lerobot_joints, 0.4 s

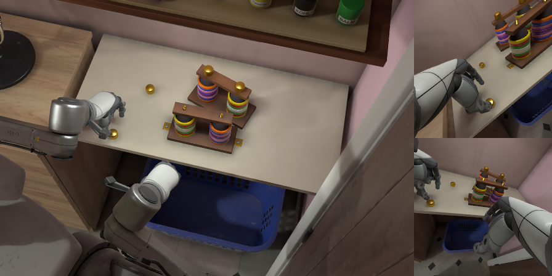R joints 12 32 -68 141 -15 -99 90, 384 -81 103, 6 25 -97, 98 -21 0, 44, tips 12 9 134, 16 92 135, 7 47 80, -11 43 71. L joints 27 40 -66 126 3 -86 83, 503 111 73, 3 -8 -100, -100 -3 -2, 31, tips 13 -18 134, 16 -83 135, 7 -47 80, -11 -43 71. Torso joints 862. Base. Camera 13 -385 1287, 41 18 -89, 44 -90 2
{"right_j1.pos": 11.7, "right_j2.pos": 32.4, "right_j3.pos": -68.1, "right_j4.pos": 140.8, "right_j5.pos": -15.0, "right_j6.pos": -98.7, "right_j7.pos": 89.7, "right_grip.pos": 42, "right_thumb_x.pos": 11.8, "right_thumb_y.pos": 9.3, "right_thumb_z.pos": 134.1, "right_index_x.pos": 15.9, "right_index_y.pos": 91.7, "right_index_z.pos": 135.3, "right_middle_x.pos": 6.8, "right_middle_y.pos": 47.1, "right_middle_z.pos": 80.1, "right_ring_x.pos": -10.7, "right_ring_y.pos": 43.5, "right_ring_z.pos": 71.3, "left_j1.pos": 27.1, "left_j2.pos": 40.1, "left_j3.pos": -65.6, "left_j4.pos": 126.5, "left_j5.pos": 3.1, "left_j6.pos": -85.6, "left_j7.pos": 82.8, "left_grip.pos": 30, "left_thumb_x.pos": 13.2, "left_thumb_y.pos": -17.6, "left_thumb_z.pos": 133.8, "left_index_x.pos": 16.2, "left_index_y.pos": -83.4, "left_index_z.pos": 135.3, "left_middle_x.pos": 7.0, "left_middle_y.pos": -47.1, "left_middle_z.pos": 80.3, "left_ring_x.pos": -10.7, "left_ring_y.pos": -43.4, "left_ring_z.pos": 71.1, "t1.pos": 862.1, "forward.pos": 0.0, "left.pos": 0.0, "turn_left.pos": 0.0}

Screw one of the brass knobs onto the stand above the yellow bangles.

{"right_j1.pos": 11.7, "right_j2.pos": 32.4, "right_j3.pos": -68.1, "right_j4.pos": 140.8, "right_j5.pos": -15.0, "right_j6.pos": -98.7, "right_j7.pos": 89.7, "right_grip.pos": 42, "right_thumb_x.pos": 11.5, "right_thumb_y.pos": 9.7, "right_thumb_z.pos": 134.1, "right_index_x.pos": 16.0, "right_index_y.pos": 91.5, "right_index_z.pos": 135.3, "right_middle_x.pos": 6.9, "right_middle_y.pos": 47.1, "right_middle_z.pos": 80.2, "right_ring_x.pos": -10.7, "right_ring_y.pos": 43.4, "right_ring_z.pos": 71.0, "left_j1.pos": 25.7, "left_j2.pos": 40.4, "left_j3.pos": -68.3, "left_j4.pos": 123.8, "left_j5.pos": 0.2, "left_j6.pos": -84.6, "left_j7.pos": 80.7, "left_grip.pos": 30, "left_thumb_x.pos": 12.7, "left_thumb_y.pos": -17.3, "left_thumb_z.pos": 133.8, "left_index_x.pos": 16.2, "left_index_y.pos": -83.9, "left_index_z.pos": 135.6, "left_middle_x.pos": 7.0, "left_middle_y.pos": -46.5, "left_middle_z.pos": 80.2, "left_ring_x.pos": -10.7, "left_ring_y.pos": -43.4, "left_ring_z.pos": 71.2, "t1.pos": 862.0, "forward.pos": 0.0, "left.pos": 0.1, "turn_left.pos": 0.0}
